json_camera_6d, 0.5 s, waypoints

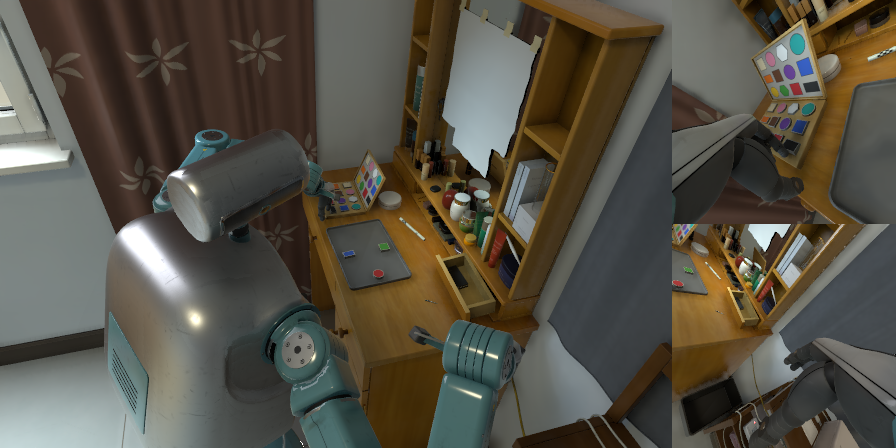R 239 254 716, 0 77 64, 76 -41 50, 96, tips 15 -12 123, 21 106 124, 4 106 125. L -33 -37 1374, -1 77 64, -30 61 -74, 22, tips 14 -21 124, 15 -73 126, 6 -43 74. Base. Camera 877, 0 -77 -64
{"right": {"position": [0.239, 0.254, 0.716], "rotation": [-0.648, -0.487, 0.586, 0.762, -0.410, 0.502], "gripper": 0.096, "thumb": [0.015, -0.012, 0.123], "index": [0.021, 0.106, 0.124], "middle": [0.004, 0.106, 0.125]}, "left": {"position": [-0.033, -0.037, 1.374], "rotation": [0.953, 0.199, -0.227, -0.302, 0.607, -0.736], "gripper": 0.022, "thumb": [0.014, -0.021, 0.124], "index": [0.015, -0.073, 0.126], "middle": [0.006, -0.043, 0.074]}, "base": [0.000, 0.000, 0.000]}

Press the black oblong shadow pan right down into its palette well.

{"right": {"position": [0.238, 0.254, 0.716], "rotation": [-0.648, -0.487, 0.586, 0.762, -0.410, 0.502], "gripper": 0.096, "thumb": [0.015, -0.012, 0.123], "index": [0.021, 0.106, 0.124], "middle": [0.004, 0.106, 0.125]}, "left": {"position": [-0.040, -0.039, 1.370], "rotation": [0.953, 0.198, -0.227, -0.301, 0.607, -0.735], "gripper": 0.022, "thumb": [0.015, -0.022, 0.124], "index": [0.015, -0.073, 0.126], "middle": [0.006, -0.043, 0.073]}, "base": [0.000, 0.000, 0.000]}
